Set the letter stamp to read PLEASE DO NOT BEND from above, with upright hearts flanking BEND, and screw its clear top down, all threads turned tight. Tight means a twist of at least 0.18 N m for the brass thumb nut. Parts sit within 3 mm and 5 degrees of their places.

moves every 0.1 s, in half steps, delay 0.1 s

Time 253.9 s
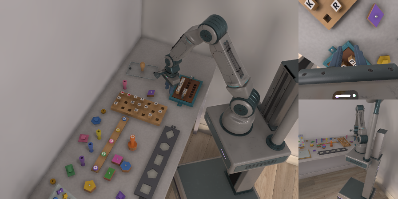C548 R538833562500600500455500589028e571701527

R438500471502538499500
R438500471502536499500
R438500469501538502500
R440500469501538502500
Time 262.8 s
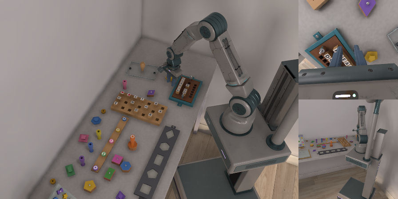C548 R540834576501600500441500581028e572704535

R411500472501540502500
R410500470501540502500e447526459
R411500472500540500500
R409500473500540500500
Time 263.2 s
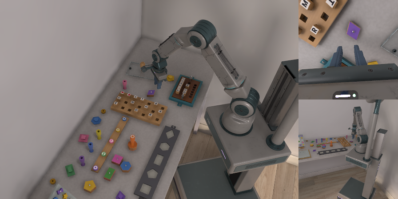C548 R521834570500600500467500594028e560710527

R409500473500540500500
R411500472500540500500
R410502470501540502500
R411500472501540502500
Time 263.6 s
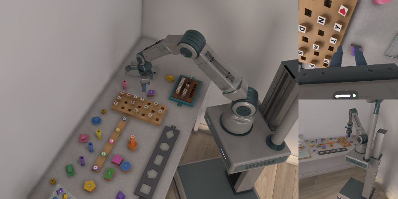C548 R499834563500600500499500600028e550717520

R411500472500540500500
R411502472500540500500
R411508472501540502500
R418516475503538501500
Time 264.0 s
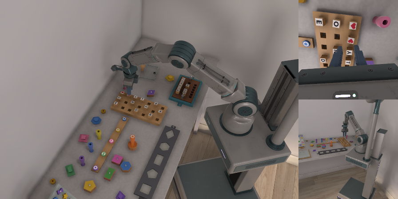C548 R483834558500600500525500597028e541728514

R433524480500534500500
R461528488500524500500
R486524497501514502500
R500514500
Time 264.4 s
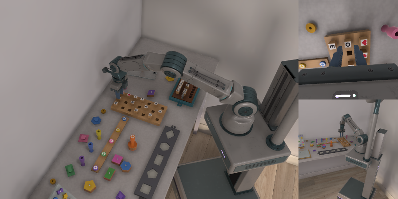C548 R473839555501600500543500590028e536737512

hold
R500500500
hold
R500504500
R500516500
